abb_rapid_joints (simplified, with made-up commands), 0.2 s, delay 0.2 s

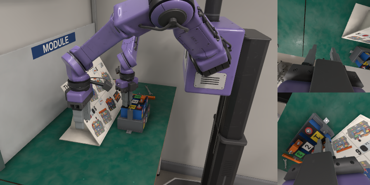R joints 111 3 57 105 -56 -65 -32, 374 42 934, 0 0 -100, 64 77 0, 13. L joints 149 43 11 110 -39 -63 43, 467 337 1013, 0 0 -100, -3 -100 0, 46. Torso joints 821. Base. Camera 195 943 1435, 12 -89 -44, -99 -15 3
T_ROB_R: MoveAbsJ [111.4,3.0,56.6,104.6,-56.1,-64.7,-32.4], v10, fine, tool0;
T_ROB_R: g_MoveTo 13.2;
T_ROB_L: MoveAbsJ [148.9,43.4,10.8,110.2,-39.3,-63.5,42.6], v10, fine, tool0;
T_ROB_L: g_MoveTo 45.8;
Set_torso [820.7];
Set_base [0.0,0.0,0.0];

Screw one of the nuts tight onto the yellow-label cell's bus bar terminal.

T_ROB_R: MoveAbsJ [117.9,-2.3,51.0,103.1,-48.9,-56.6,3.3], v150, fine, tool0;
T_ROB_R: g_MoveTo 7.2;
T_ROB_L: MoveAbsJ [149.0,43.3,10.9,110.2,-39.3,-63.5,42.6], v10, fine, tool0;
Set_base [0.1,0.0,0.0];
